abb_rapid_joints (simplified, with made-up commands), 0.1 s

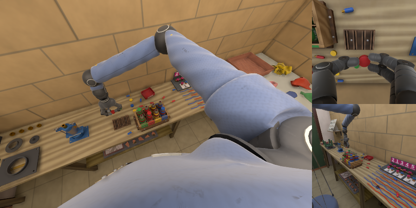R joints 83 1 -109 94 -71 -9 88, 622 200 966, 1 1 -100, -8 100 1, 21, tips 0 -23 158, 15 20 160, -15 21 160. Torso joints 940. Base. Head -15 57. Camera 127 -20 1742, 52 -14 -84, -26 -97 0
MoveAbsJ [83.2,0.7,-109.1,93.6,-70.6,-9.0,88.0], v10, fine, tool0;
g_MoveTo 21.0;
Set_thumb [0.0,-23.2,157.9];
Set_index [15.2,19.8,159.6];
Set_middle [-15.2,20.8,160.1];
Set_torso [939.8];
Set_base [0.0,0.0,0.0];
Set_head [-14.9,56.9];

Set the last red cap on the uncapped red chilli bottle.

MoveAbsJ [84.3,5.4,-108.4,98.9,-71.8,-8.9,97.9], v300, fine, tool0;
g_MoveTo 6.4;
Set_thumb [0.0,-19.0,155.7];
Set_index [15.2,15.1,157.6];
Set_middle [-15.2,16.1,158.4];
Set_torso [940.6];
